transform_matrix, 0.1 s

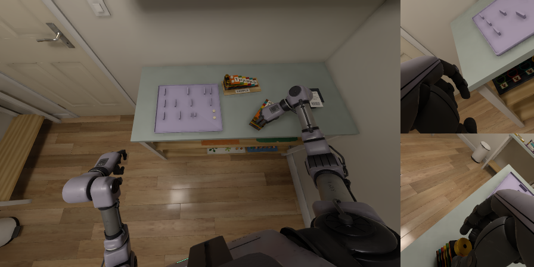R 427 -471 79, 0 0 -100, 0 100 0, 31, tips 15 23 125, 23 70 126, 5 70 125, -11 40 66, -27 38 59. L 410 299 146, 0 0 -100, -99 15 0, 15, tips 15 -25 109, 23 -67 109, 5 -43 74, -11 -40 66, -27 -38 59. Base. Head -17 69. Camera 213 -16 784, 35 -11 -93, -29 -96 0
right matrix: -1.000 0.001 -0.001 0.427 0.001 1.000 -0.003 -0.471 0.001 -0.003 -1.000 0.079; gripper: 0.031; thumb: 0.015 0.023 0.125; index: 0.023 0.070 0.126; middle: 0.005 0.070 0.125; ring: -0.011 0.040 0.066; little: -0.027 0.038 0.059
left matrix: -0.152 -0.988 -0.002 0.410 -0.988 0.152 0.000 0.299 0.000 0.002 -1.000 0.146; gripper: 0.015; thumb: 0.015 -0.025 0.109; index: 0.023 -0.067 0.109; middle: 0.005 -0.043 0.074; ring: -0.011 -0.040 0.066; little: -0.027 -0.038 0.059
base: 0.000 0.000 0.000
head: -0.299 1.201

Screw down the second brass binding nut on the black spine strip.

right matrix: -1.000 0.018 -0.001 0.428 0.018 1.000 -0.003 -0.471 0.001 -0.003 -1.000 0.079; gripper: 0.021; thumb: 0.015 0.028 0.125; index: 0.022 0.064 0.126; middle: 0.005 0.063 0.126; little: -0.027 0.038 0.058
left matrix: -0.152 -0.988 -0.002 0.410 -0.988 0.152 0.000 0.299 0.000 0.002 -1.000 0.147; little: -0.027 -0.037 0.059
head: -0.296 1.201
